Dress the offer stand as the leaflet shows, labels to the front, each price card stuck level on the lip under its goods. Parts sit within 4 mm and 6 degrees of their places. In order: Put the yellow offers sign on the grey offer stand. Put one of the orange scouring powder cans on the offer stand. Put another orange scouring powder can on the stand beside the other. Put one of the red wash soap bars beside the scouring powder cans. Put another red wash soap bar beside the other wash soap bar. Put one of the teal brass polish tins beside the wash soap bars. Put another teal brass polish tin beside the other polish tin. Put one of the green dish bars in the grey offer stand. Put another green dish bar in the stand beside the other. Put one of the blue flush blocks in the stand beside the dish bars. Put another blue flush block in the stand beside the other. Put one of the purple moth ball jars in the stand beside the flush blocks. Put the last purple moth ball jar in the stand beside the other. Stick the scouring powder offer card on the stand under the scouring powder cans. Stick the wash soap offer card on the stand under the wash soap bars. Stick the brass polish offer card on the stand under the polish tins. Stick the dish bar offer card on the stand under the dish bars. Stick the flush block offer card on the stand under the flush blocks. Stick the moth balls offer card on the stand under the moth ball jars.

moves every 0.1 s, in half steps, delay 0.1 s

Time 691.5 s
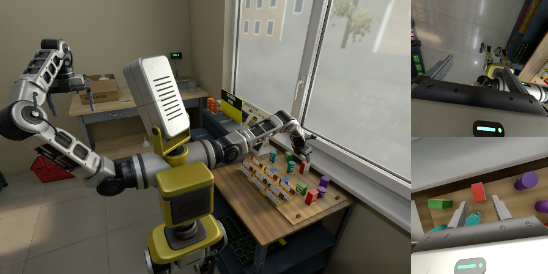C528 R650688529543588519541500409056e586600474 L379575438500600500591500542110e386555375

hold
hold
hold
R505514502
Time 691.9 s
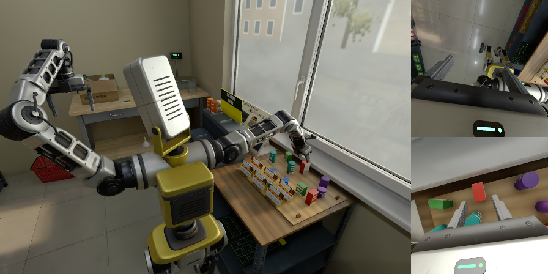C528 R650688529543588519541500409056e586600474 L379575438500600500591500542110e386555375

R512530505
R518542509
R521546512
R520542508
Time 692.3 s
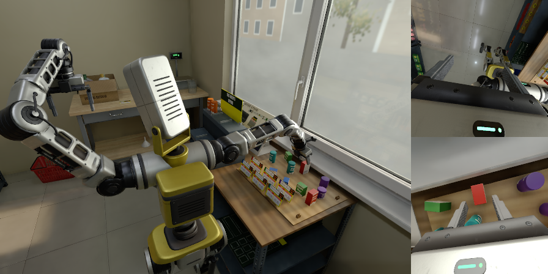C528 R653694530543588519541500409056e587607475 L379575438500600500591500542110e386555375

R516532505
R509516505
hold
hold
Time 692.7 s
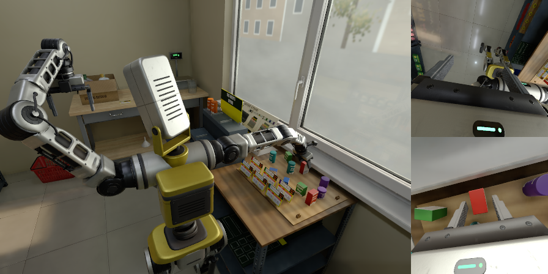C528 R656701531543588519541500409056e587619476 L380575438500600500591500542110e386555375

R500500500
R500500500500500500462
hold
R500500500
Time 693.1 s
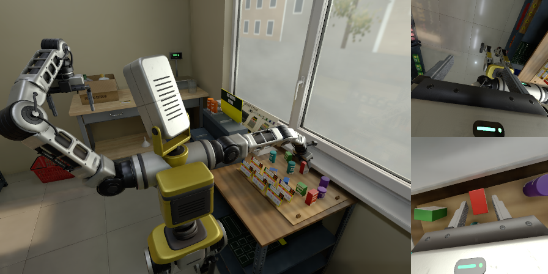C528 R656701532543588519541500409038e587619476 L379575438500600500591500542110e386555375

hold
R500496500
R500480500
R500458500500498500500
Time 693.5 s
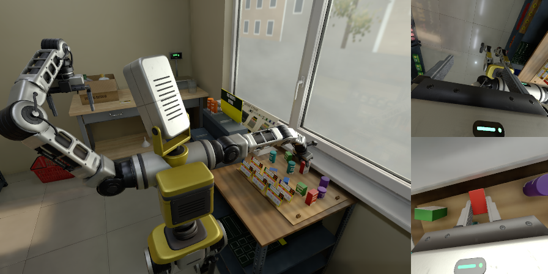C528 R656700532543588519541500409029e587619476 L380575438500600500591500542110e386555375

R500426500500490500500
R498400501500484500500
R499378503500476500500
R499368503500470500500
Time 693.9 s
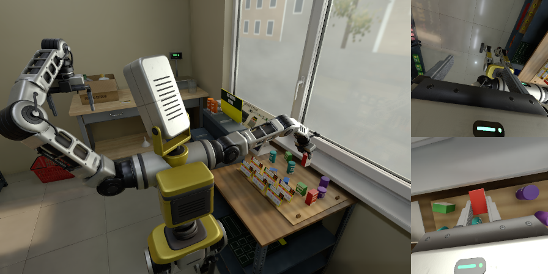C528 R656683532541588523549500413029e587605474 L380575438500600500591500542110e386555375

R499362503500466500500
R496362502500466500500
R496362502500468500500
R496362504500466500500
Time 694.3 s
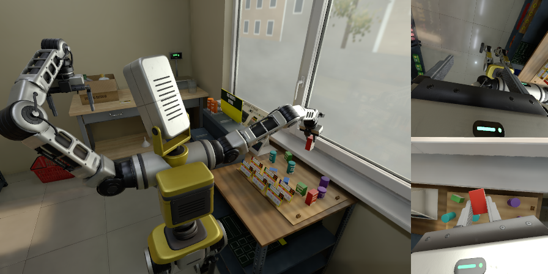C528 R655653532534588532569500427029e586591466 L380575438500600500591500542110e386555375

R486364507500464500500
R468372511500462500500
R431398523500460500500
R398430533500460500500
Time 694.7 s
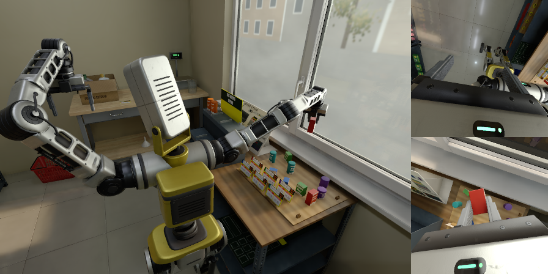C528 R650625534524588540586500449029e584585464 L380575438500600500591500542110e386555375

R376464539500462500500
R367488541501464502500
R362502541501466502500
R362504541501466502500
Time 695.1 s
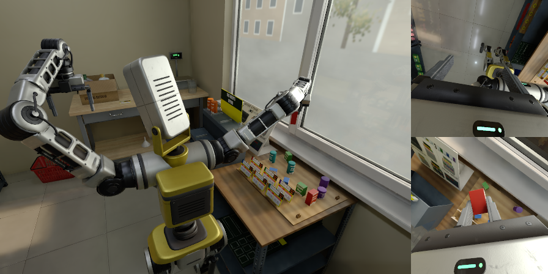C528 R623618543512588545597499475029e579574457 L379575438500600500591500542110e386555375

R362502541501466502500
R362502541501468502500
R364502540501468502500
R363502539501466502500
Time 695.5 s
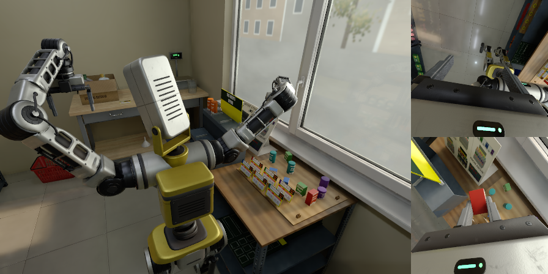C528 R593618551501588547600499500029e575568455 L380575438500600500591500542110e386555375

R362500541501466502500
R364500540500468500500
R369502538500470500500e490504543
R380502532501472502500e494512543
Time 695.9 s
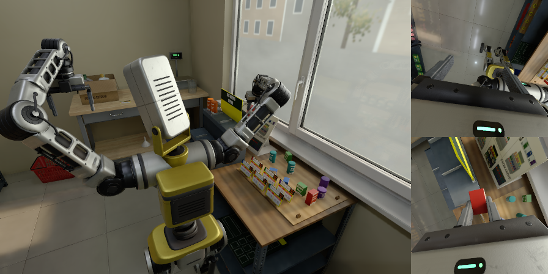C528 R564618560490589545597499525029e571566462 L379575438500600500591500542110e386555375

R410502525502478504500
R442502518501486502500
R471500510
R492500502501498502500
